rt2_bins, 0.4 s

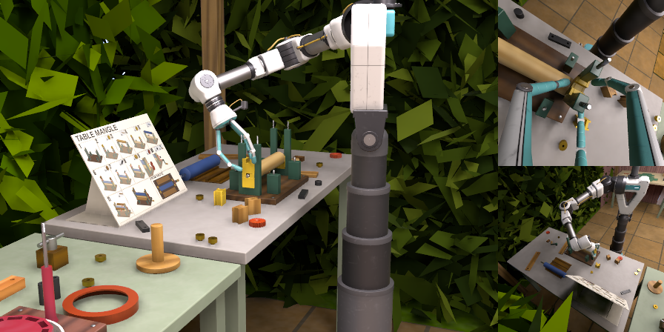R 382 -203 125, -51 14 -85, 23 97 2, 50, tips 0 -33 199, 27 15 199, -26 15 199. Base. Camera 6 1903 634, 17 -96 -24, -98 -17 -1

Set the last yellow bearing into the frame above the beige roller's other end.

0 128 128 140 128 128 128 181 128 129 128 128 128 128 128 128 128 128 128 128
